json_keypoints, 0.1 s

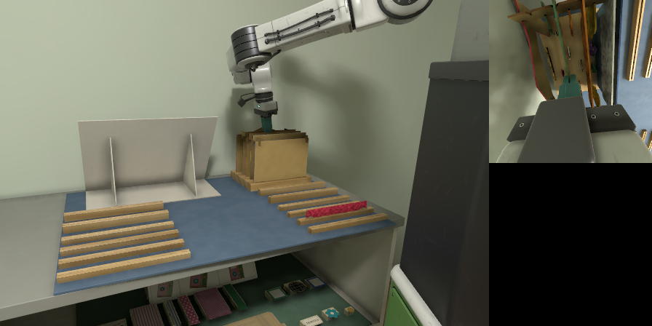R 804 262 194, 8 -15 -99, -89 -45 0, 1. Base. Camera -505 316 427, 96 2 -26, 3 -100 3
{"arm": {"points": [794.5, 280.7, 311.9, 813.1, 267.1, 193.7, 794.2, 257.6, 193.7]}, "base": [0.0, 0.0, 0.000]}

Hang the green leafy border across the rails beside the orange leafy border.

{"arm": {"points": [793.9, 280.4, 311.5, 817.4, 269.2, 193.2, 788.7, 254.8, 193.3]}}
